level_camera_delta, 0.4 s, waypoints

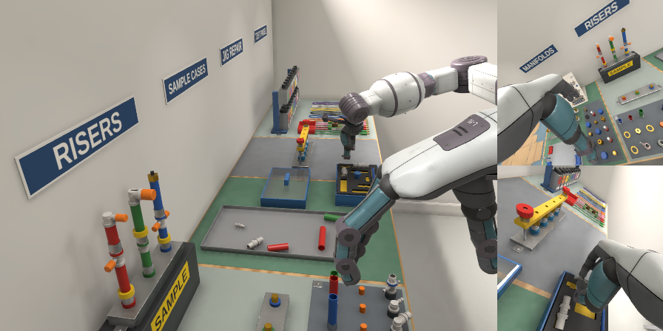R 348 629 1402, -2 100 -8, 29 8 95, 0, tips 24 44 133, 27 71 135, 9 56 81. L 162 269 331, 0 100 0, 100 0 -7, 119, tips 22 14 152, 30 -130 154, 6 -130 154. Base. Camera 714, -2 41 91, 100 6 0

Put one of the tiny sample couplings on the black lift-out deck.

R501529495500501500500t500503499i500497498m500500500 L500500500 B500500500
